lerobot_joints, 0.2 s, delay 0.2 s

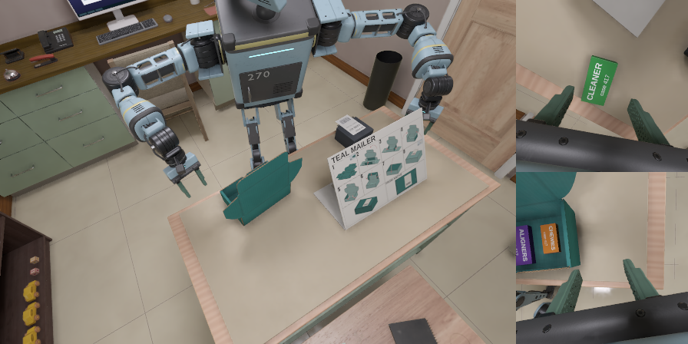R joints 118 72 -107 106 88 -57 2, 517 -370 169, 32 21 -93, 54 -84 0, 61. L joints 96 88 -92 98 86 -73 -38, 375 562 96, -3 1 -100, -75 -66 2, 79. Torso joints 442. Base. Camera 1071 -164 917, -61 3 -79, 17 98 -10
{"right_j1.pos": 118.2, "right_j2.pos": 71.6, "right_j3.pos": -106.5, "right_j4.pos": 106.1, "right_j5.pos": 88.0, "right_j6.pos": -56.6, "right_j7.pos": 2.3, "right_grip.pos": 55, "left_j1.pos": 95.5, "left_j2.pos": 88.2, "left_j3.pos": -92.0, "left_j4.pos": 98.1, "left_j5.pos": 86.5, "left_j6.pos": -73.2, "left_j7.pos": -38.4, "left_grip.pos": 72, "t1.pos": 441.7, "forward.pos": 0.0, "left.pos": 0.0, "turn_left.pos": 0.0}

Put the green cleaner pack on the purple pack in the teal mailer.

{"right_j1.pos": 118.3, "right_j2.pos": 71.6, "right_j3.pos": -106.5, "right_j4.pos": 106.1, "right_j5.pos": 88.0, "right_j6.pos": -56.7, "right_j7.pos": 2.3, "right_grip.pos": 55, "left_j1.pos": 95.2, "left_j2.pos": 87.8, "left_j3.pos": -91.8, "left_j4.pos": 96.5, "left_j5.pos": 86.6, "left_j6.pos": -71.8, "left_j7.pos": -41.2, "left_grip.pos": 72, "t1.pos": 441.7, "forward.pos": -0.1, "left.pos": 0.1, "turn_left.pos": 0.0}
